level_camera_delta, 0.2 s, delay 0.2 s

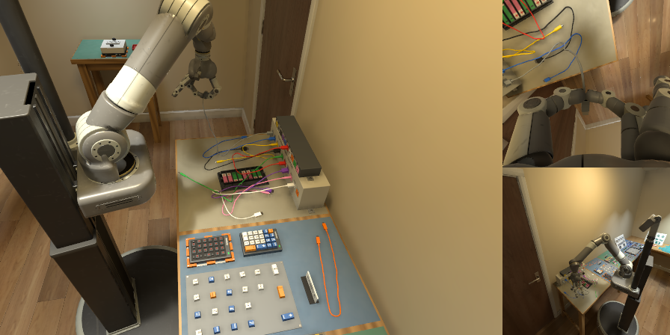R -164 660 1148, -3 100 1, -98 -3 18, 0, tips 0 -13 158, 30 118 163, 0 9 161, -30 118 162. Base. Camera 1716, 4 68 73, 100 -7 0

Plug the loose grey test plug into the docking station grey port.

R600506482500557501501t500504498i500499501m500495497r500500500 B500500500
